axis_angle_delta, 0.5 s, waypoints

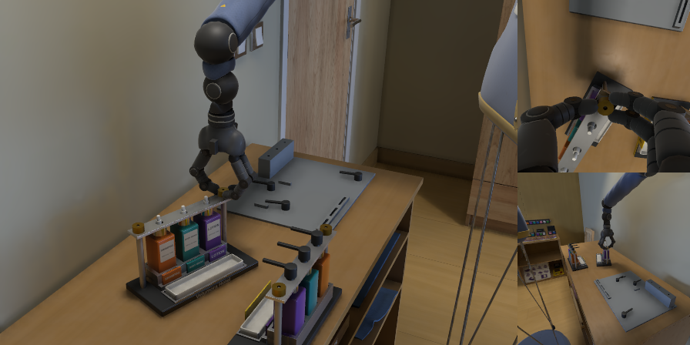R 723 -207 166, 0 0 -100, -91 41 0, 14, tips 0 -20 158, 15 17 159, -15 17 160. Base. Camera 705 1090 841, -5 -90 -43, -100 5 1

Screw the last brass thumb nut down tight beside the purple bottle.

position: -0.1 0.0 0.0; rotation: 0.00 0.00 -1.00 54.4; gripper: 0.0; thumb: 0.0 0.6 -0.3; index: 0.0 -0.4 -0.2; middle: 0.0 -0.5 -0.2
base: 0.0 0.0 0.0
